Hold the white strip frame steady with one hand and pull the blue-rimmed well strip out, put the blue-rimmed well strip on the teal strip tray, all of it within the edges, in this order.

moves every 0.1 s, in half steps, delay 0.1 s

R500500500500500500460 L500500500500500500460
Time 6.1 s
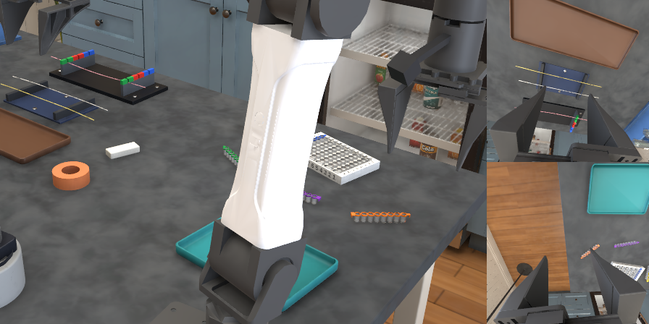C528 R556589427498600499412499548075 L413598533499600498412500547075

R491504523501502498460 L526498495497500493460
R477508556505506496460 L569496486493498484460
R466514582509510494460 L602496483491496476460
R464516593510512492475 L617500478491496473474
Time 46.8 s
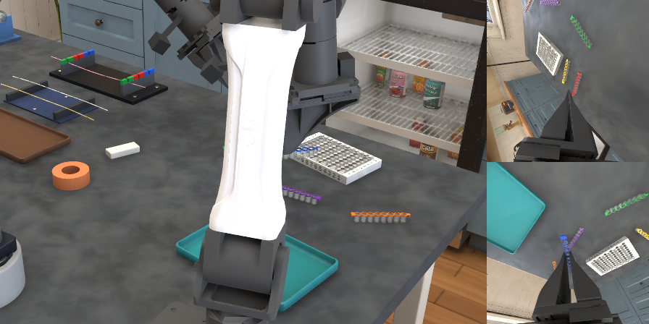C528 R518605460510599505483497598007 L496603518568570477437571531000

R470514392497542501500 L400478526508500517500
R469524390496542502500 L410480517507500516500
R467530393495540501500 L428482510506500513500
R474534409495536501500 L457488504
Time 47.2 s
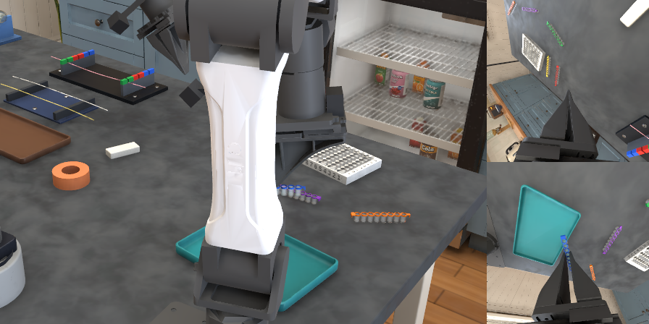C528 R512608439510600499510500600007 L479600522560578480430562534000

R479532431497530501500
R487524459497518501500 L493496500
hold
hold
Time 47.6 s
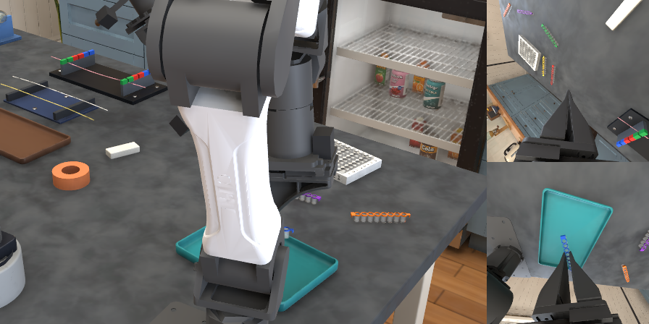C528 R509613428509600495526502596007 L476599522558579481429561535000

R498502499
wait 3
R500514500504500500500
R497528501509500501500
R496540500510500504500
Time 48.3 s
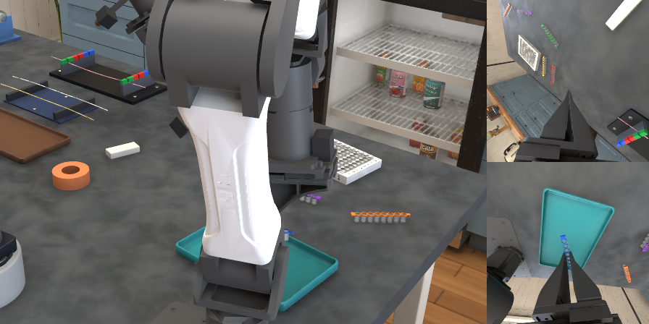C528 R509614428509600496526502596007 L476599522558579481429561535000

R497540501510500504500
R499538502
R496532502
R497522501
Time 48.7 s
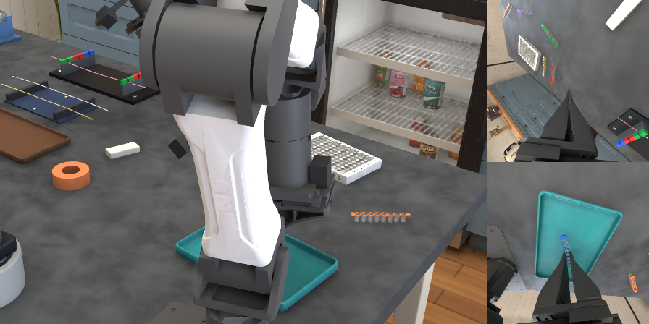C528 R508621428507600501526497596007 L476599522558579481429561535000

hold
hold
R497514501500502500515
hold
hold
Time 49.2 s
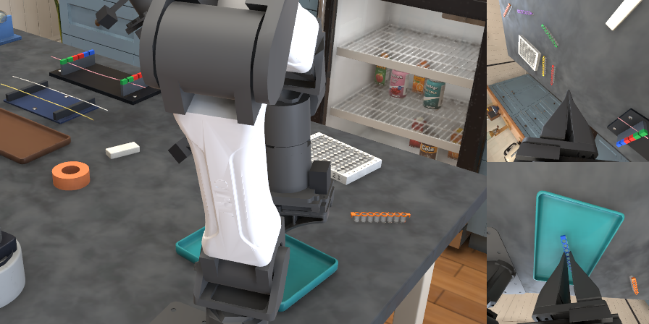C528 R508622428507600501526497596007 L476599522558579481429561535000

hold
R500512500500500500500
R500510500
hold
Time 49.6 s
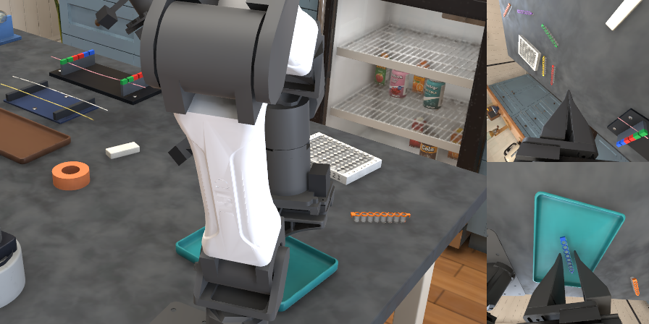C528 R508623428507600501527497596022 L476599522558579481429561535000

hold
R501468505
R505434508
R508408517
